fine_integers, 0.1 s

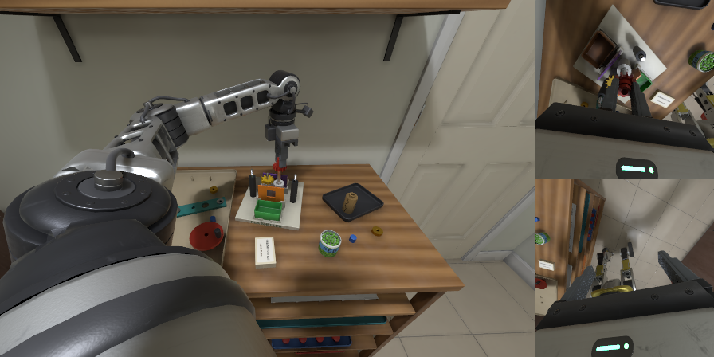R 361 -181 365, 0 0 -100, 0 -100 0, 110. L 433 462 171, 0 0 -100, -31 -95 0, 22. Base. Head 53 37. Camera 92 70 495, 48 64 -60, 80 -60 0
36069,-18077,36519,31411,-7,8,11000,43256,46159,17113,-31005,5004,-14,2153,0,0,0,9299,6471

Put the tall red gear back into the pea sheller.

36073,-18072,36518,31410,-6,7,11000,43262,46157,16507,-31010,5011,-8,46,-1,0,0,9280,6470
